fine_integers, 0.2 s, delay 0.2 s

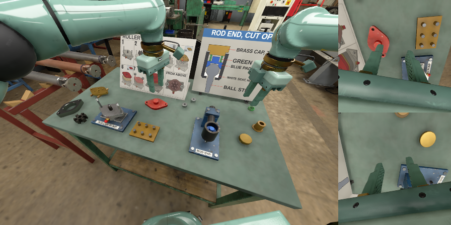R 465 -365 147, 1 1 -100, -100 10 -1, 42. L 563 -17 171, 0 0 -100, -72 69 0, 43. Base. Camera 183 -12 424, 67 -10 -73, -14 -99 0
46549,-36520,14689,-21026,23224,12,4233,56293,-1654,17068,-12344,28843,41,4285,0,0,0

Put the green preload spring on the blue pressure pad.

50684,-45138,12715,-22428,21952,-105,4734,56282,-1636,17064,-12346,28847,48,4285,-3,-1,-4
